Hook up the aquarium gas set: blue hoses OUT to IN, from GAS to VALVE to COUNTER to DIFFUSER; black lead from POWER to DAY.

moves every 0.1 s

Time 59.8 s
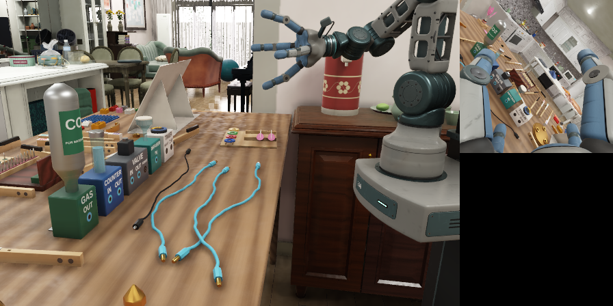C518 R525513526404507475474495596160t500407658i593500658m500593658r407500658e627472513

hold
Rt500508504i496500502m500496502r504500502
Rt500540511i480500508m500480508r520500508
Rt500574507i456500511m500456511r544500511
Rt500595488i444500508m500444508r556500508
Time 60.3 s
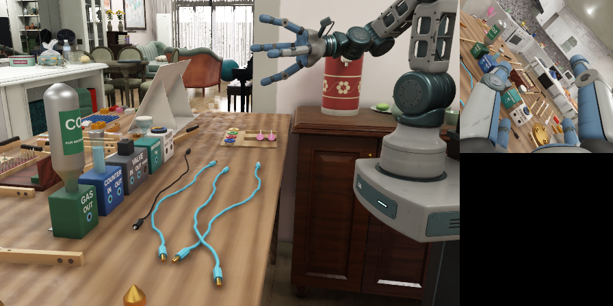C518 R525513526404507474474495596108t500447669i574500665m500574665r426500665e627472513

Rt500581474i451500502m500451502r549500502
Rt500546478i470500499m500470499r530500499
Ri493500500m500493500r507500500
Rt500507495i498500499m500497499r502500499
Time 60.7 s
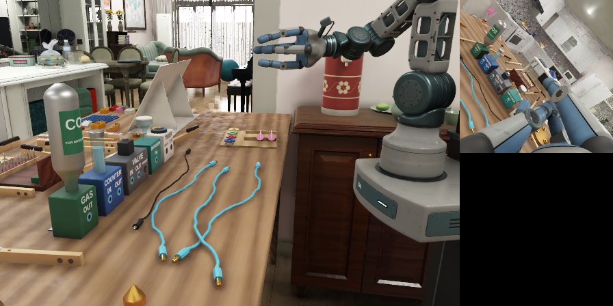C518 R525513526404507474474495596000t500522648i529500668m500534669r471500668e627472513

Rt500499500i494500493m500485492r506500493
Rt500490506i491500478m500484477r509500478
Rt500484508i492500463m500489461r508500463
Rt500482508i498500466m500493462r502500466
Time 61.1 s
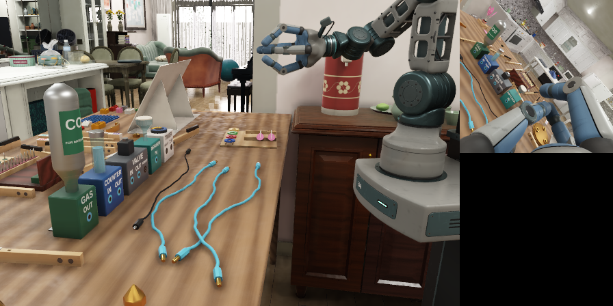C518 R525513526404507474474495596000t500518649i519500649m500530655r481500649e627472513

Rt500485506i502500477m500491471r498500477
Ri503500492m500500490r497500492
Rt500494502i502500496m500500495r498500496
Ri501500497m500498499r501500498
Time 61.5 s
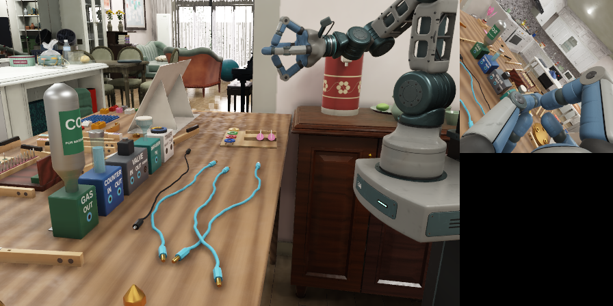C518 R525513526404507474474495596001t500502656i521500627m500522628r479500627e627472513

Rt500491501i500500497m500496502r505500502
Rt500491500m500496502r505500502
Rt500491500m500495502r505500502
Rt500492501m500495502r505500501
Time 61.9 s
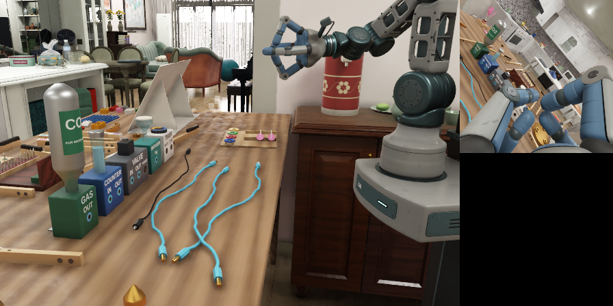C518 R525513526404507474474495596007t500491657i521500625m500518629r484500629e627472513

Rm500495502r506500500
Rm500495501r506500499
Rm500495501r507500498
Rm500495501r507500497
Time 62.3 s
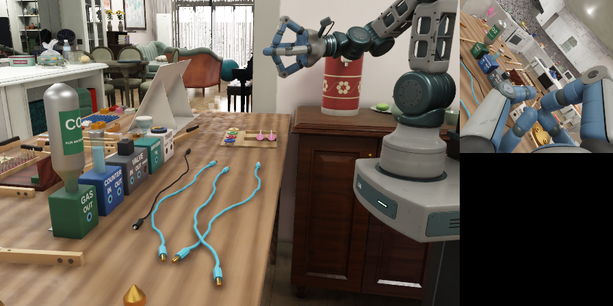C518 R525513526404507474474495596007t500486658i521500625m500512631r490500629e627472513

Rm500495501r507500496
Rm500495501r507500495
Rm500495501r507500494
Rm500494501r508500494
Rm500494501r508500493
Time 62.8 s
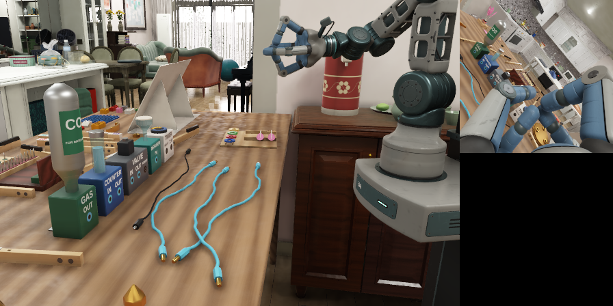C518 R525513526404507474474495596006t500486658i521500625m500512637r493500630e627472513

R499500499m500494501
R497502497501499500500m500495501r508500491
R494506494501497499500m500496501r508500493
R488512487502495497500m500499503r507500495
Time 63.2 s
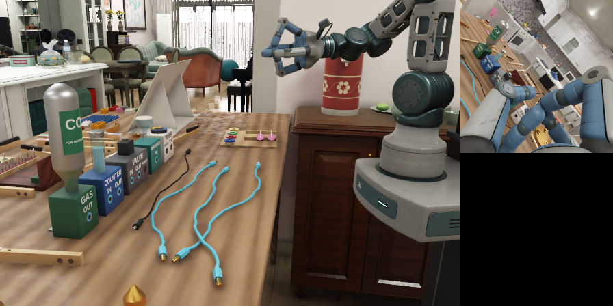C518 R524515524404508472471494596003t500486658i521500625m500508640r502500621e626472514

R481518481504492496500m500501504r506500495e488501513
R474523474505489495500m500502504r506500495e482502518
R471528470506488494500m500503504r506500494e475504519
R468530466507487493500m500503504r506500494e468504516
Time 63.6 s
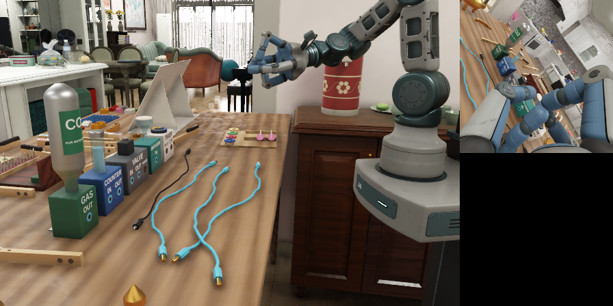C518 R513525513411518458456490589006t500486658i522500625m500511645r507500618e618473521

R467530465507486493500m500504504r506500494e462505515
R467530466506486493500m500504504r506500494
R467531466506486493500m500504504r506500493
R467531466507487493500m500503504r506500492
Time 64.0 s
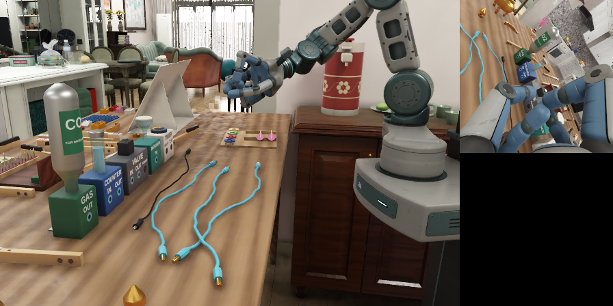C518 R499538497424530443438487577010t500486658i524500626m500516650r509500618e600475527

R467530466507487494500m500503503r506500492
R467530466507487494500m500504503r506500492
R467530466507486493500m500504503r506500493
R467530465506486493500m500504503r505500494
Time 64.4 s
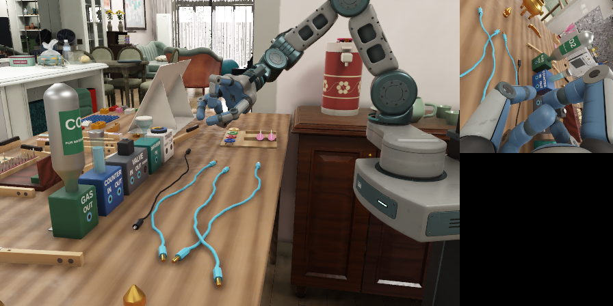C518 R486551483440543433422487561015t500486658i522500626m500520654r516500609e578480527

R467530465506487494500m500504503r505500494
R467530465507487494500m500504503r505500494
R467530466507487494500r505500494
R467530466507487494500r504500494
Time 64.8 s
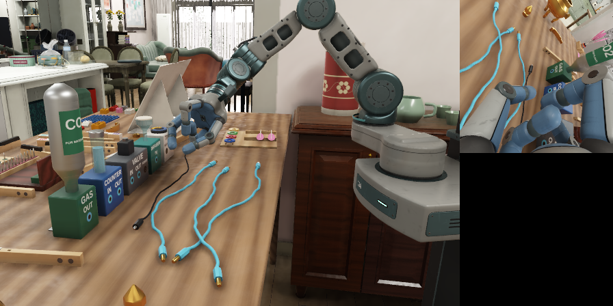C518 R472565468458554427411489543019t500486658i521500625m500524657r522500601e555488523

R467530466507487494500
R470529467507487494500
R474529471506488494500
R481526477505490495500
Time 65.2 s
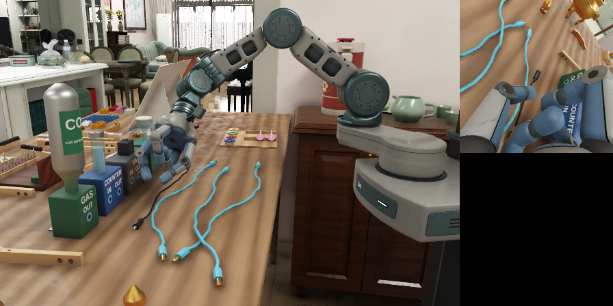C518 R461577454478564427403495525019t500486658i521500625m500524657r523500598e533499515

R487521483504492496500
R493513490503494498500
R497507496502497499500
R499502499
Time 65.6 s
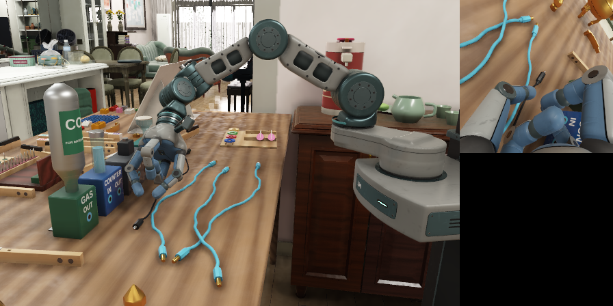C518 R459582451485568428402497517019t500486658i521500625m500524657r524500598e524506511

hold
R500500499500500500500
R501500500
hold
R500500499
R499501498
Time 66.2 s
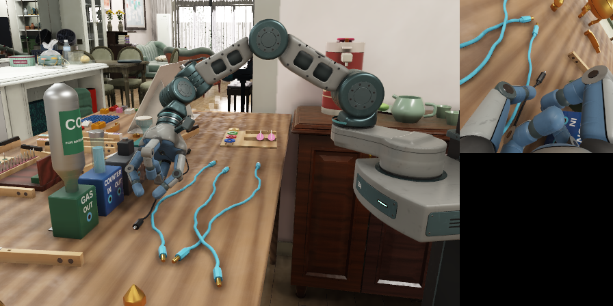C518 R459583451485568428402497518019t500486658i521500625m500524657r524500598e524506511

R499503494
R499504490
R498507484
R496509481
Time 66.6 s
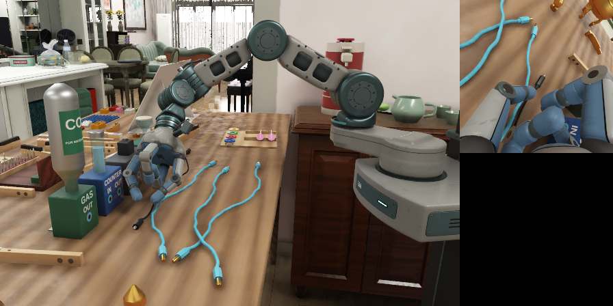C518 R458584447485568428402497517019t500486658i521500625m500524657r524500598e523506508

R496510480
R497510481
R497510485500500500500e494509491
R497509488e496512494
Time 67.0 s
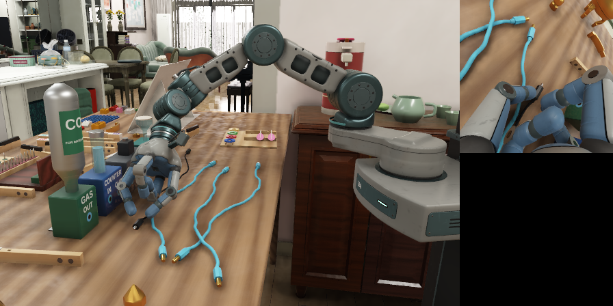C518 R457589439486568428401497517019t500486658i521500625m500524657r524500598e520509503

R498508493e496509496
R499507496e497504497
R499505499500500500500
R499503500
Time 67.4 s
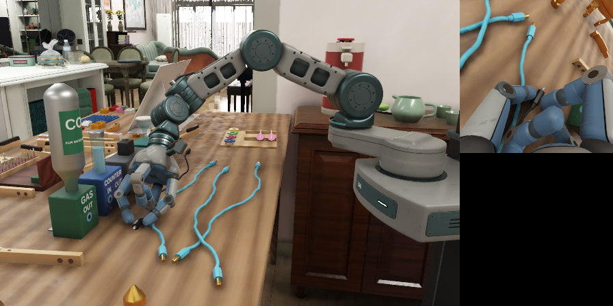C518 R456591436486567428401497517019t500486658i521500625m500524657r524500598e519512502

hold
Rt500500499
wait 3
R500502501t500500501
hold
R500503501t500501502
Rt500500502
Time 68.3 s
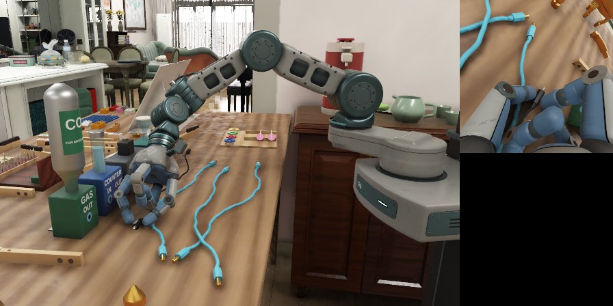C518 R456592436486567427401497517018t500487658i521500625m500524657r524500598e519512502

hold
Rt500498500
Rt500497499
R499503500t500496498
hold
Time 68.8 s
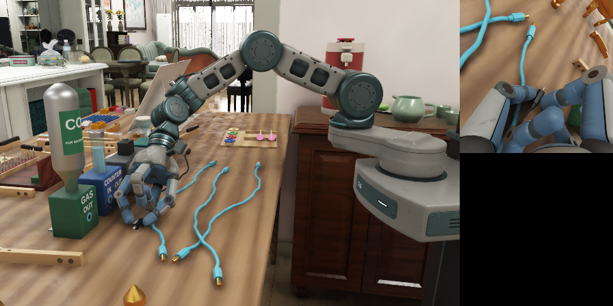C518 R456592436486567427401498517019t500486657i521500625m500524657r524500598e518512502

R500501501
R500500501t500498502
Rt500500503m500500501
R500500500t500505502
